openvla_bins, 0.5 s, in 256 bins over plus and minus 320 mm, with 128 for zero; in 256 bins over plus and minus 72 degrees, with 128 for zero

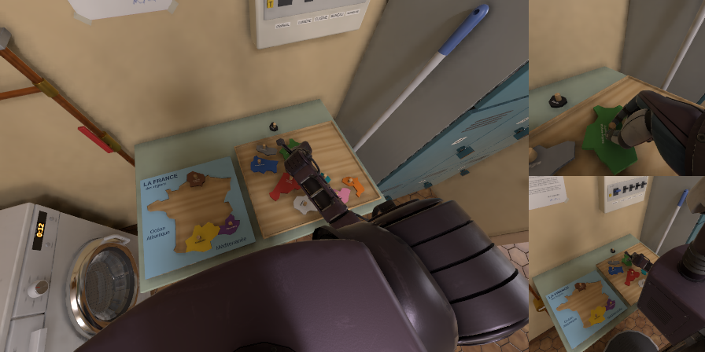R 109 -97 751, -33 -1 94, 80 -53 27, 1, tips 13 29 104, 13 49 105, 5 37 58, -8 33 52, -17 33 47. Camera 1545, 0 -45 -89

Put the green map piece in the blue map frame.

128 124 121 128 128 128 0 128 128 128 128 128 128 128 128 127 128 128 127 128 128 127
